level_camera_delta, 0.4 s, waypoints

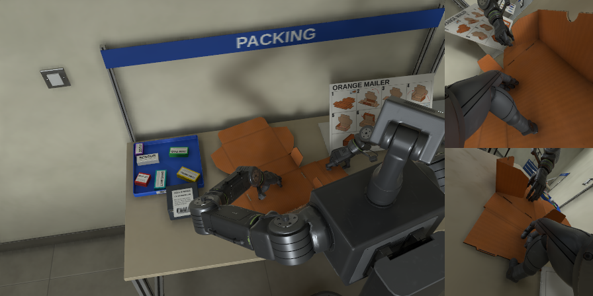R 394 1325 994, -8 100 -1, -98 -9 -16, 29, tips 13 10 91, 13 67 91, 6 37 62, -8 33 55, -18 33 50. L 119 1314 891, 2 100 3, -83 3 -56, 81, tips 13 9 103, 18 -89 104, 3 -89 106, -11 -90 102, -24 -88 86. Base. Camera 1327, -4 76 65, 100 5 0

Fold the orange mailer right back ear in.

R496482501498501518498t500501499i500499500m500500499r500499498l501500500 L500511498497500502500t501497501i500500500m500501502l500500500 B500500500
